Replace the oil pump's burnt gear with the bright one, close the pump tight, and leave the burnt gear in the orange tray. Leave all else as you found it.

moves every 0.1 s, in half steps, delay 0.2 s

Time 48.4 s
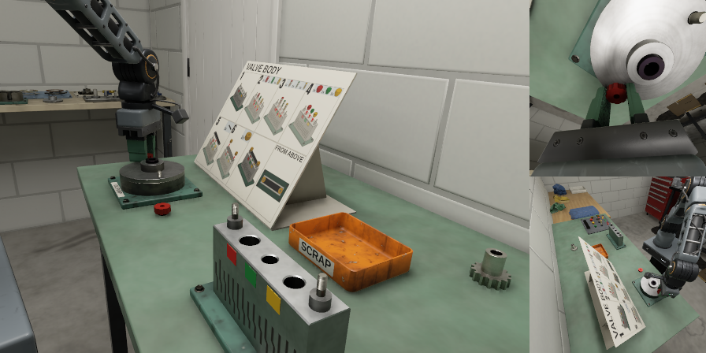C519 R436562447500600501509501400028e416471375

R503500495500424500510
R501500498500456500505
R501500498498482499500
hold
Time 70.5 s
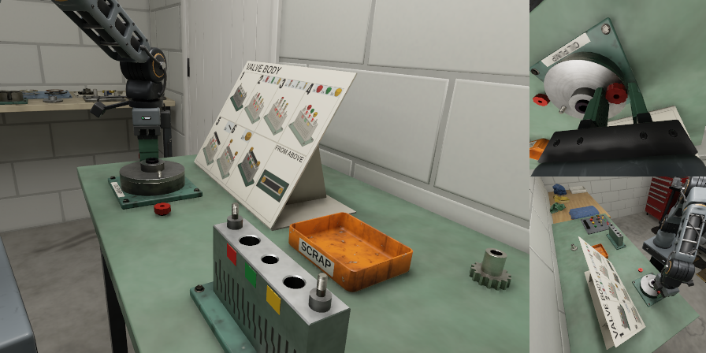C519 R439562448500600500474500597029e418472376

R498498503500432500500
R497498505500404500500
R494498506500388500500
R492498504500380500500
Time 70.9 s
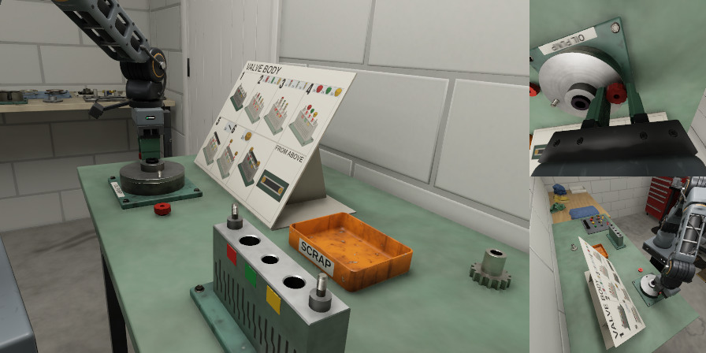C519 R439562448500600500443500582028e418472377

R492498504500380500500
R492498502500380500500
R491498499500380500500
R492498497498378499500
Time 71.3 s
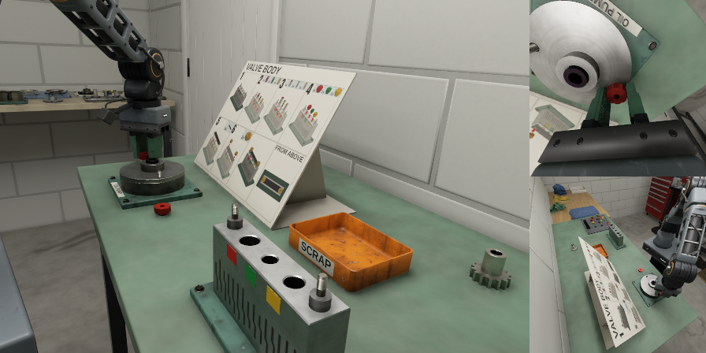C519 R438562449500600501400500509028e417472377

R492498497498378499500
R493498496498380499500
R494498494500380500500
R496498492499378502500
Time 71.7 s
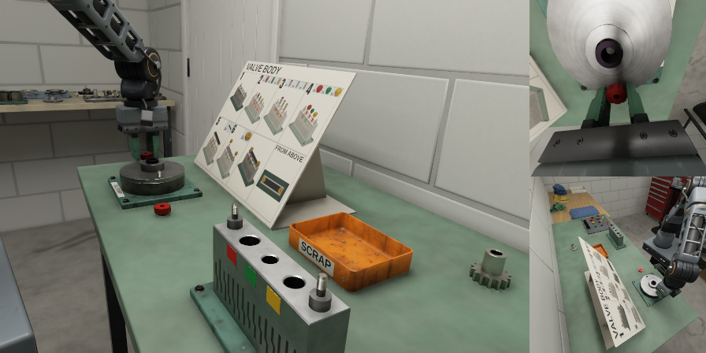C519 R436562448500600501431501427028e417472376

R498498492497378501500
R500498493498380499500
R503498492498382499500
R503498492498394499500
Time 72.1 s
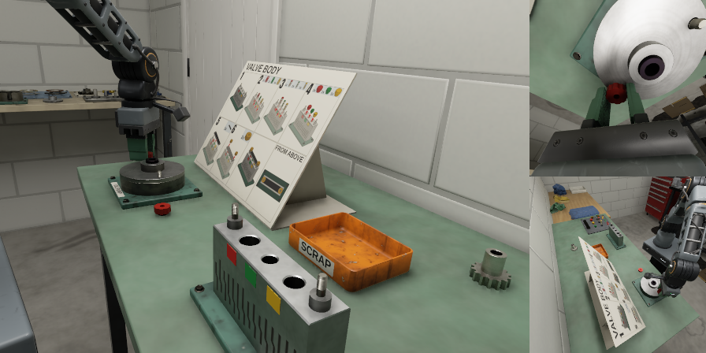C519 R436561447500600501514501401028e416471375

R503498495498414499500
R502494497498450499500
R501492498
R500492500
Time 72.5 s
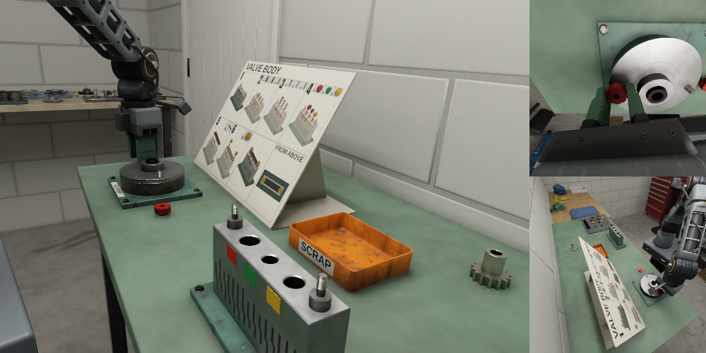C519 R436561446500600500575500434028e416470374

hold
R500500500
hold
hold
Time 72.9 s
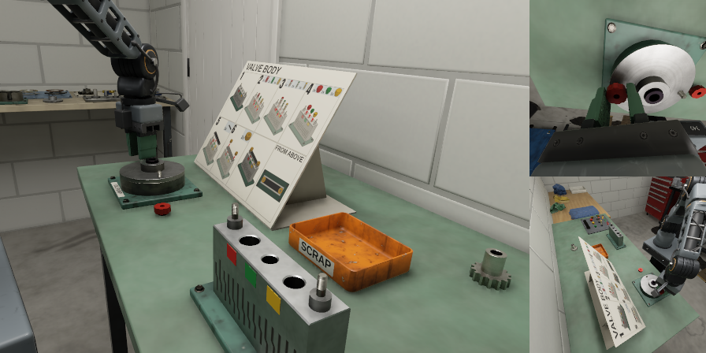C519 R436560446500600500577500436028e416470374

hold
R500480500
R498464503
R488464518
R477478538
R465494556
